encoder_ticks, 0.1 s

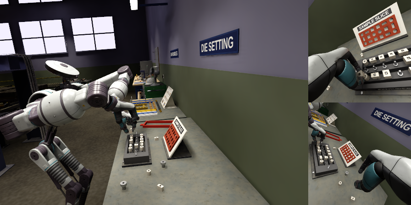R joints 122 69 -77 75 123 -73 -49, 775 -506 1183, 12 16 -98, 57 79 20, 16, tips 21 33 153, 23 84 155, 9 54 93. L joints 140 18 -117 122 71 -90 137, 613 -17 981, 3 2 -100, -84 -55 -3, 8, tips 21 -37 153, 24 -76 155, 9 -55 79. Torso joints 432. Base. Camera 1060 -1370 1497, -17 96 -22, 98 16 -8
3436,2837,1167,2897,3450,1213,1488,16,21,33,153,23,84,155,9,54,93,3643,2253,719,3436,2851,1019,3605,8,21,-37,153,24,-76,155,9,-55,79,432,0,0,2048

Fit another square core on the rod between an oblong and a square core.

3437,2838,1168,2897,3450,1212,1488,16,21,33,153,23,84,154,8,54,93,3640,2214,737,3393,2829,1059,3535,0,23,-51,149,26,-63,150,9,-55,79,430,0,0,2048
